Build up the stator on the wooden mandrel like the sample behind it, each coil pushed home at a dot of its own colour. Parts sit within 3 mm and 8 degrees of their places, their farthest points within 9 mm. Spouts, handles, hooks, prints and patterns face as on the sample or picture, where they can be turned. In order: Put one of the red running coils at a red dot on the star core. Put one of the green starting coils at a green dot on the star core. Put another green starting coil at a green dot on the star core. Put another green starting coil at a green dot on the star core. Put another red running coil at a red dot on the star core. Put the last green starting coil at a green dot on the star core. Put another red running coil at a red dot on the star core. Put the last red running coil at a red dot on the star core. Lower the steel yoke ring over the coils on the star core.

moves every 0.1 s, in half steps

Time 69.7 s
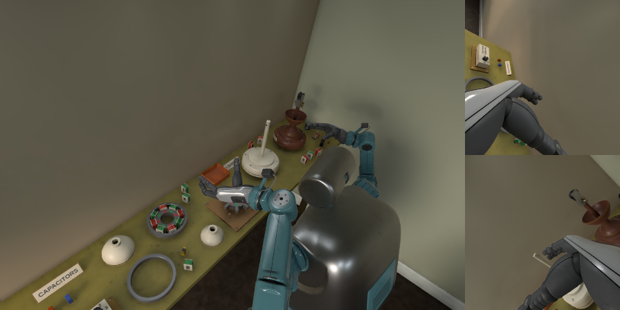C541 R602661482405493468467515593096t515488623i521606624m504606625e683729470 L497636389465502594586461533096t515512623i521394624m504394625e523648287

hold
L501502503
L503506508501504494500
L508514517502510486500
L515524526505518478500
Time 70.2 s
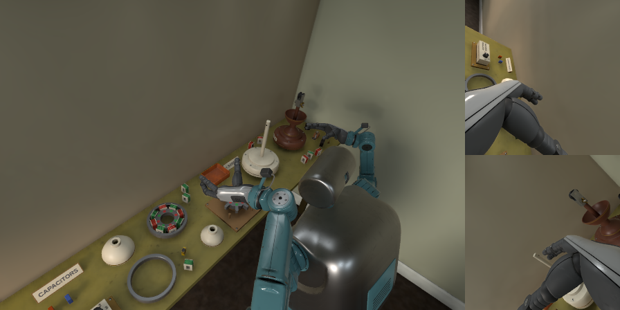C541 R602661482405493468467515593096t515488623i521606624m504606625e683729470 L498638390468503595585457530096t515512623i521394624m504394625e522648287

L524534536507524468500
L535540546508528457500e471504511
L546540550510532448500e466506514
L557538551513536436500e455514518
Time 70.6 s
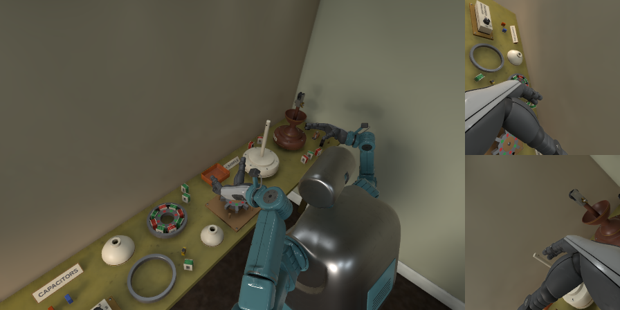C541 R602661482405493468467515593096t515488623i521606624m504606625e683729470 L506645400488503599572432511096t515512623i521394624m504394625e516649290

L566532548517540427500e448520519
L575520543519540415500
L577504538520538404500
L572484531520534393500
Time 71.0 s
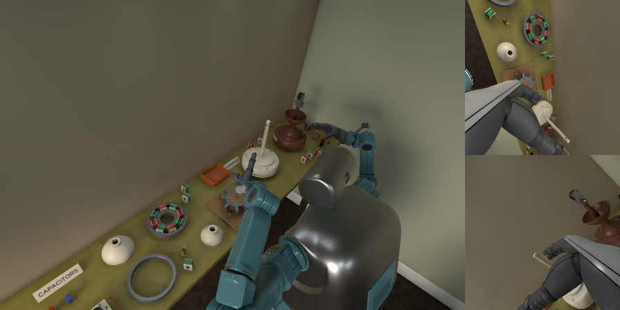C541 R602661482405493468467515593096t515488623i521606624m504606625e683729470 L522649409514488598519403485096t515512623i521394624m504394625e505654294

L558462523522532383500
L536442513522526374500
L503430508519520366500
L467424505517516361500
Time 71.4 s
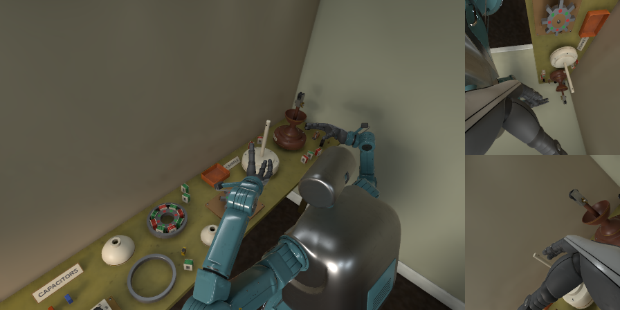C541 R602661482405493468467515593096t515488623i521606624m504606625e683729470 L530637413507461592434429475096t515512623i521394624m504394625e493664299

L426432505513510355500
L388450506507504353500
L360480507502500350500
L340516507497496351500
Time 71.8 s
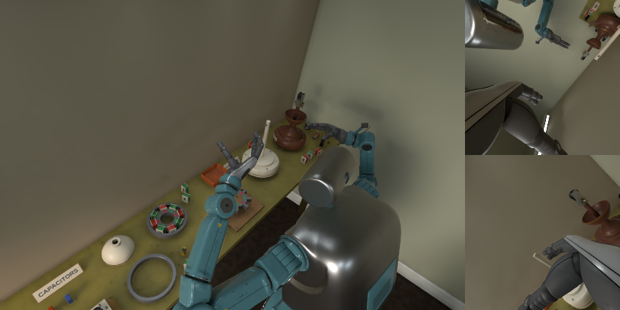C541 R602661482405493468467515593096t515488623i521606624m504606625e683729470 L507627414468469590407526476096t515512623i521394624m504394625e486680302

L332556506493492355500
L340594503487490359500
L357628499483488362500
L383652493481488368500
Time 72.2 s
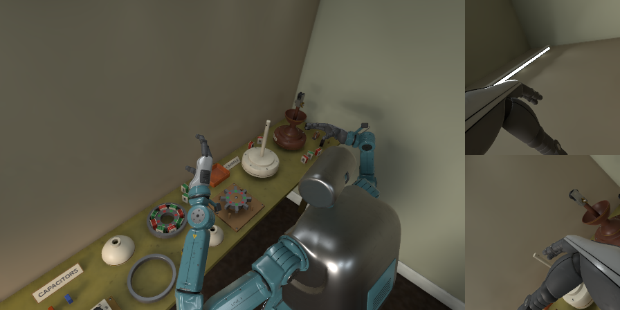C541 R602661482405493468467515593096t515488623i521606624m504606625e683729470 L473647414455521587477591466096t515512623i521394624m504394625e486696302

L412666486480490376500
L443670480478492386500
L472664475476494394500e529548482
L495650472477494403500
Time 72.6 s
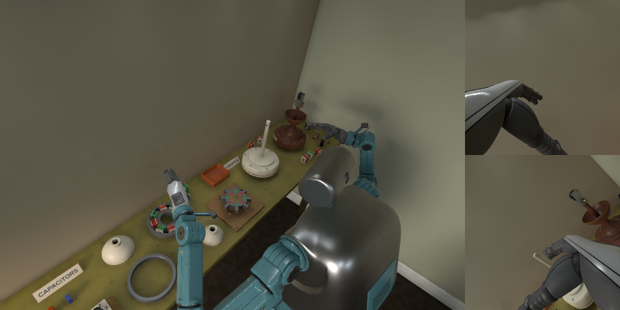C541 R602661482405493468467515593096t515488623i521606624m504606625e683729470 L461684410487560579554571454096t515512623i521394624m504394625e491710300

L514632469478496414500
L524612469480498426500
L531592470482500436500
L531570474485500448500
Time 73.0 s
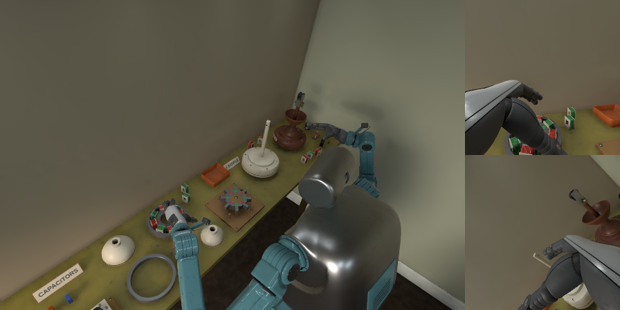C541 R602661482405493468467515593096t515488623i521606624m504606625e683729470 L467709403524568570583524449096t515512623i521394624m504394625e498718297

L527552479489500460500
L522536484491500470500
L514522488495502482500
L506510496497502492500
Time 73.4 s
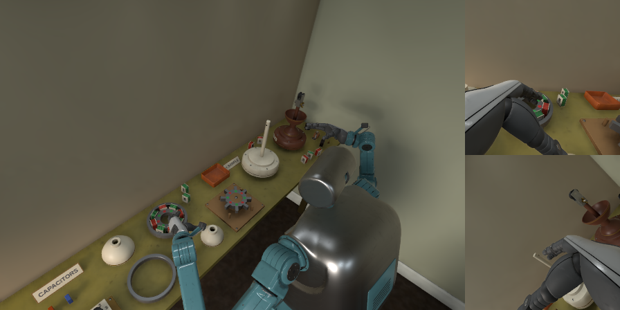C541 R602661482405493468467515593096t515488623i521606624m504606625e683729470 L472718399539564566585501448096t515512623i521394624m504394625e501721295

L502502501499500497500
hold
hold
hold
R500498500
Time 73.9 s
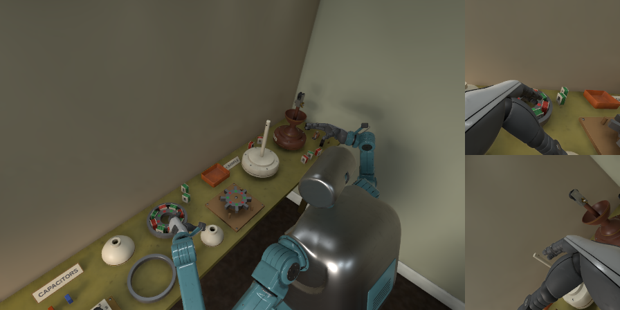C541 R602661482405493468467515593096t515488623i521606624m504606625e683729470 L473718399540564565585500448096t515512623i521394624m504394625e501720295

R501492498 L501492498
R502480496e509478493 L501480498e500486500
R503470497502500501500e514466487 L501468498502500501500e502474501
R503460497e515456485 L501458498e501464498
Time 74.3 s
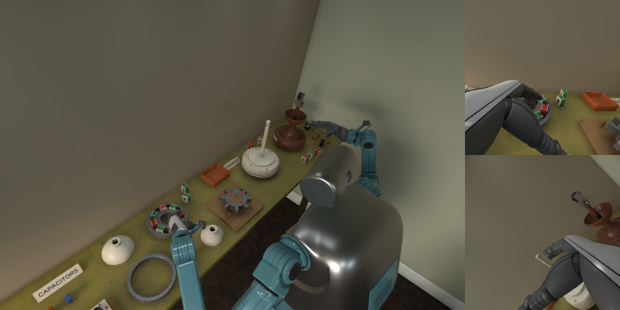C541 R603657482405493468467514593096t515488623i521606624m504606625e685724469 L473714399540564566585500448096t515512623i521394624m504394625e501718295

R501454498e515448491 L501454498e498458499
R500446500e516440494 L500446500e496452500
R503448499e515442491 L501448498e496452498
R500456500e511450490 L500454500e499452497
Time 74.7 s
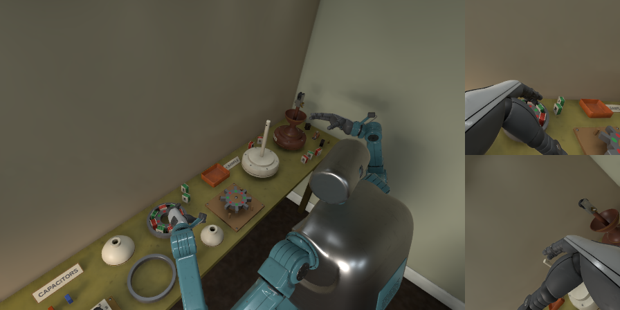C541 R603646481406493468467514593096t515488623i521606624m504606625e688712467 L473703399540564566585501448096t515512623i521394624m504394625e500708295

R500456500e511450490 L500456500499500502500e499452497
R500454500e511450490 L500456500e500450496
R500454500e509450489 L500456500e500448496
R500456500e509452489 L500456500e500448496
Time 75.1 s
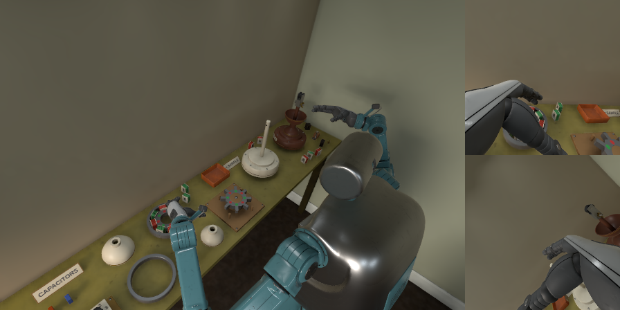C541 R603637481406493468467514593096t515488623i521606624m504606625e690701465 L473693399540564566585501448096t515512623i521394624m504394625e500697294

R500456500e508450491 L500454500e500450496
R499456502e510450491 L500456500e499450497
R499460502e508454491 L500460500e502452496
R500460500e507456490 L500460500e502454496
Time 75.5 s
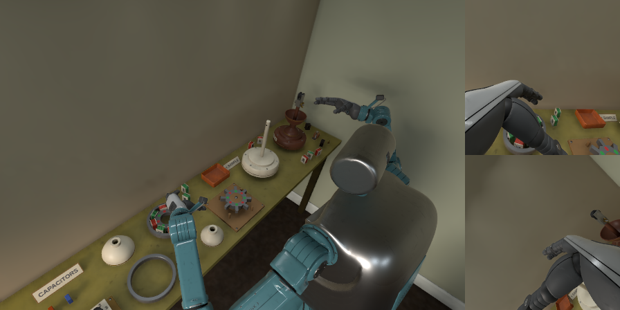C541 R603627481406493468467514593096t515488623i521606624m504606625e692691463 L473684399540564566585501448096t515512623i521394624m504394625e500686294

R500456500e508452492 L500456500e501452498
R499458502e508452492 L499458502e501452498
R499458502e508452492 L497458501e501452498
R499460502e506454492 L498460499e501454498
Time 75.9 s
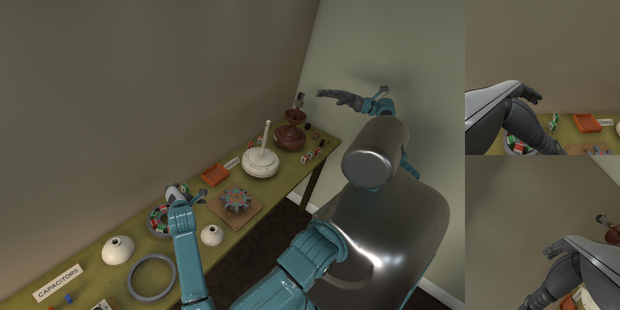C541 R603618481406493468467514593096t515488623i521606624m504606625e693681461 L473675399540564566585501448096t515512623i521394624m504394625e500676293

R499458502e507452494 L500458500e500454500
R499462502e507454494 L499462502e500458500
R499464502e505458493 L499466502e502462501
R497472501498500499500e504464491 L500472500499500497500e504466502
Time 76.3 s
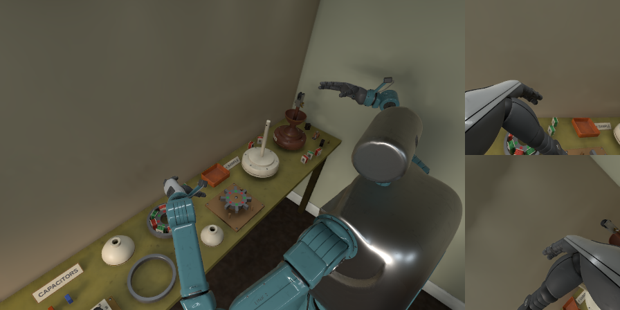C541 R603610482406493468467514593096t515488623i521606624m504606625e695671460 L473667399540564566585501448096t515512623i521394624m504394625e500667293

R499480502e503474488 L500480500e506474502
R499492502e503486493 L499492502
hold
hold
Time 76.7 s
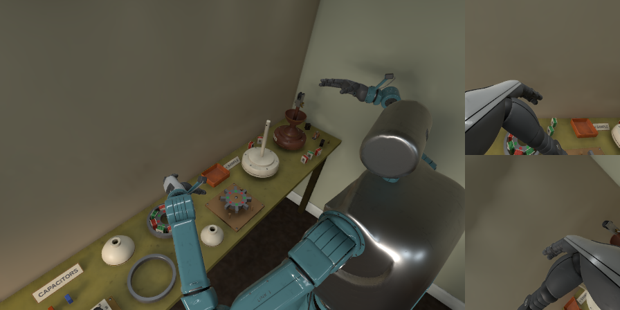C541 R602608482406493468467515593096t515488623i521606624m504606625e695668459 L473665399540564565585500448096t515512623i521394624m504394625e501664294

hold
R501498498
hold
B501501503
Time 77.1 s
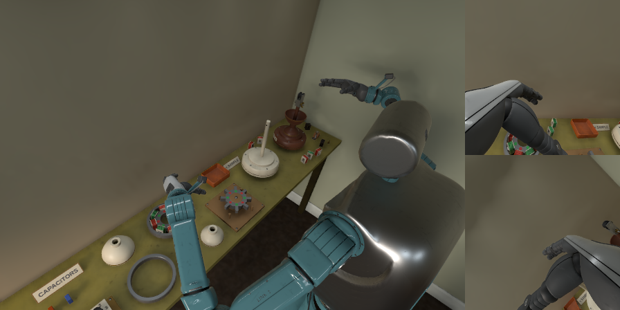C541 R602608482406493468467515593096t515488623i521606624m504606625e695668459 L473665399540564565585500448096t515512623i521394624m504394625e501664294

B505504516
L498500499 B510508534
B513512545
B513512545
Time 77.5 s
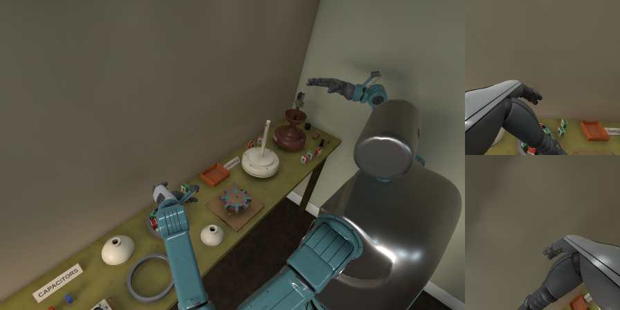C541 R586608481409493460459515590096t515488623i521606624m504606625e681668466 L464665387534564569590500456096t515512623i521394624m504394625e502664284

B510509534
B505504515
hold
hold
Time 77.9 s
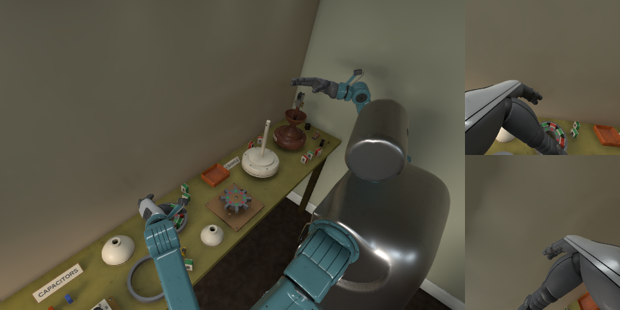C541 R574608479411493454454515587096t515488623i521606624m504606625e670668470 L458665378530564571592500461096t515512623i521394624m504394625e502664278

hold
hold
hold
hold
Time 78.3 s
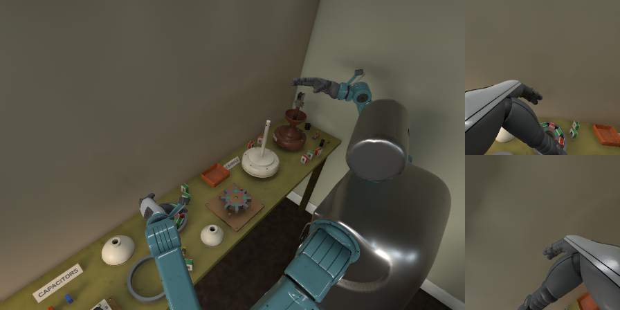C541 R575608479411493454454515587096t515488623i521606624m504606625e670668470 L459665378530564571592500461096t515512623i521394624m504394625e503664278

R499510508499502497500t500502501i500498501m500497500 L504510495500498500500t500498501i500502501m500503500
R497524518498506495500t500508501i500492501m500492500 L507526488501496503500t500492501i500508501m500508500
R493540532497510492500t500511501i500489501m500488500 L513542480500494504500t500489501i500511501m500512500
R490554544497512488500t500512501i500487500m500488500 L517556470502492505500t500488500i500513500m500512500
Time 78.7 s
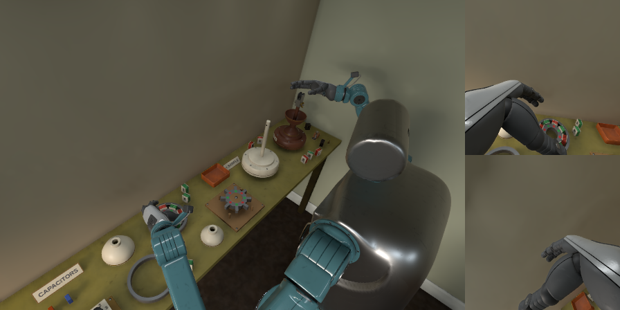C541 R574614484409497459459518589085t515497624i521596626m504597625e671669469 L461671375526564572593502464085t515503624i521404626m504403625e507668276

R488568558496516485500t500512500i500489500m500488500 L523574462502490505500t500488500i500511500m500512500
R487578566495520482500t500512500i500489500m500488500 L525586456501488507500t500488500i500512500m500512500
R486584568495522482500t500511500i500488500m500488500 L529588454501488507500t500486500i500512500m500512500
R484586567495520481500t500512500i500488500m500488500 L529588454501488507500t500487500i500512500m500512500
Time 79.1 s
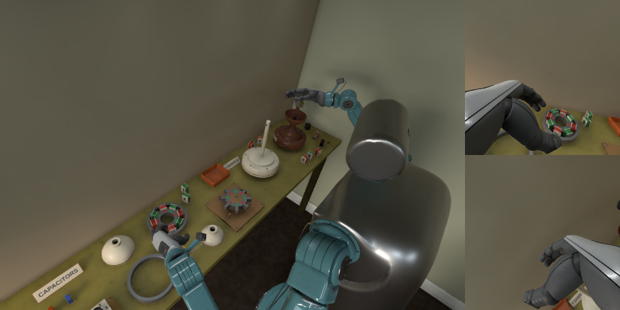C541 R571631499404507472474526593057t515510625i521582625m504583625e672671467 L466689366517564575596507472056t515488624i521419625m504417625e525681271

R485586565494520480500t500506500i500494500m500493500 L528590455500488509500t500497500i500502500m500501500
R486586562494522480500t500509499i500495499m500497499 L528592455500486509500t501486498i500509499m500505499
R487590555495522482500t500499500i500498500m500498500 L528592455501486507500t500499500i500503500m500504500
R487596551495520482500t500503500i500497500m500497500 L528588455501488507500t500497500i500504500m500505500
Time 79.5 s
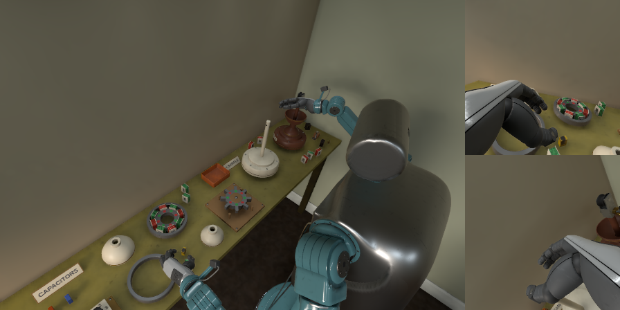C541 R567651512403519485492532594045t515517624i521576625m504577625e670673466 L471708357505564577597513482040t516480624i521426625m504423625e546688269

R489600545494520480500t500508499i500494500m500497500 L524578460501490507500t499499500i500501500m500501500
R491600542495522481500t502523495i500485497m500492498 L519566467502490505500t501484497i500510498m500504499
R490602539495522481500t500502500i500499500m500499500 L515550476501492503500t499500500i500499500m500501500
R490602539494522480500t500495501i500505501 L510534482501496503500t500504501i500498501
